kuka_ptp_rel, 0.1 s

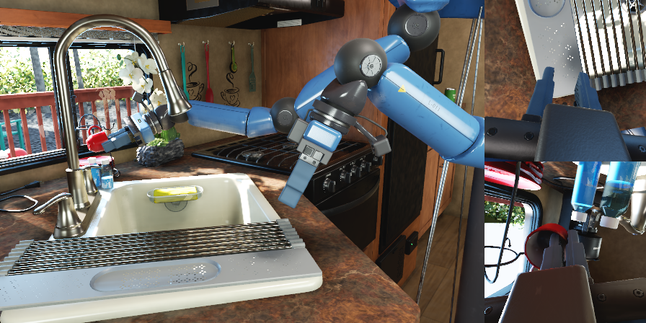R joints 66 48 50 52 -48 101, 516 -872 126, 84 -42 -36, 30 89 -35, 8. L joints -40 46 78 3 -97 -23, 585 -228 132, 30 -33 -89, -88 -46 -13, 28. Torso joints 655. Camera 1082 91 339, -74 -62 -25, -64 77 -2

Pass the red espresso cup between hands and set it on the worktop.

R: PTP_REL {A1 -0.28, A2 -0.53, A3 1.90, A4 -1.11, A5 -1.40, A6 2.91}
R: GRIP(0.0)
